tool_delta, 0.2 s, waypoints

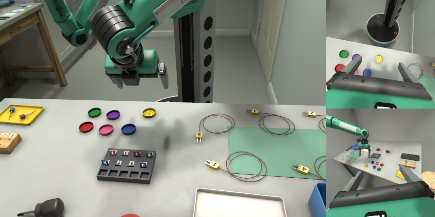R -388 150 850, 34 37 -86, -93 -2 -38, 110. L -81 334 563, 8 84 53, 99 -1 -15, 110. Camera 459, -5 60 80, 100 8 0

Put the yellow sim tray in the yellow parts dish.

done
